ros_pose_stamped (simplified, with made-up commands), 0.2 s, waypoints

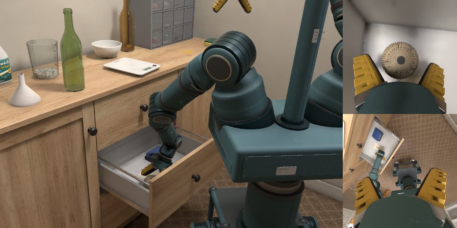R 554 42 749, 0 0 -100, 0 -100 0, 87. L 432 342 51, -36 43 -83, 76 65 0, 87. Camera -774 430 957, 89 -11 -43, -11 -99 4
right_pose: {position: {x: 0.5544, y: 0.0416, z: 0.7495}, orientation: {x: -1.000, y: 0.000, z: -0.001, w: 0.000}}
right_gripper: {position: 0.0870}
left_pose: {position: {x: 0.4325, y: 0.3418, z: 0.0507}, orientation: {x: -0.401, y: -0.868, z: -0.124, w: 0.266}}
left_gripper: {position: 0.0871}

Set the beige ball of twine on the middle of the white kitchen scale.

right_pose: {position: {x: 0.5544, y: 0.0415, z: 0.7495}, orientation: {x: -1.000, y: 0.000, z: -0.001, w: 0.000}}
left_pose: {position: {x: 0.4246, y: 0.3513, z: 0.0327}, orientation: {x: -0.402, y: -0.868, z: -0.125, w: 0.264}}
left_gripper: {position: 0.0872}
